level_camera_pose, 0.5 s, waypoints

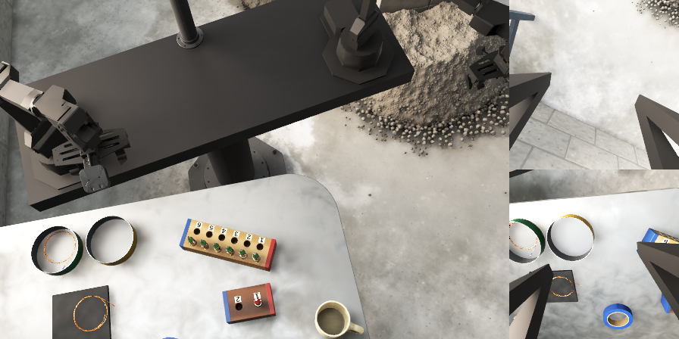R -414 971 418, -6 100 -5, 94 8 33, 66. L 480 1093 658, -6 100 -2, 92 6 39, 66. Camera 1275, -8 92 38, 100 8 0
R396743355494600495594508533066 L620773414494600498592506539066

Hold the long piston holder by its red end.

L616774412494600498592506539044
